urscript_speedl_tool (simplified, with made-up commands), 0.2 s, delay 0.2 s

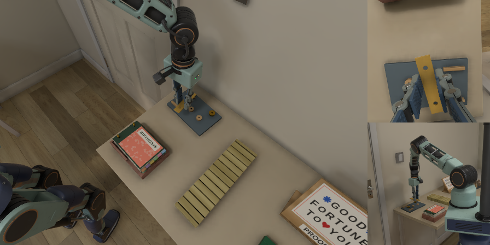R 7 570 429, 2 100 0, -79 1 61, 22. Base. Camera 676, 1 86 52, 100 -2 0

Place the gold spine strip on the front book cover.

speedl(in_tool([0.211, 0.079, -0.020, 0.02, -0.01, 0.10]), a=5)
rq_move(228)
set_base([0.000, 0.000, 0.00])
